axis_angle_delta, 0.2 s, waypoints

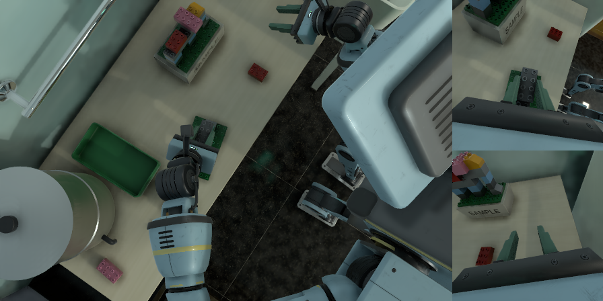R 548 -187 82, 80 15 -58, 18 -98 0, 41. L 536 180 89, 17 -62 -77, -97 -25 -1, 31. Base. Camera 409 249 1014, 6 -7 -100, -83 -56 -1

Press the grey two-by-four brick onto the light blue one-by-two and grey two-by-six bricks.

right position: 0.1 0.0 -0.1; rotation: 0.73 0.68 0.08 0.2
left position: -0.1 0.2 -1.3; rotation: 0.73 0.54 0.41 1.2; gripper: 0.0
base: 0.0 0.0 0.0
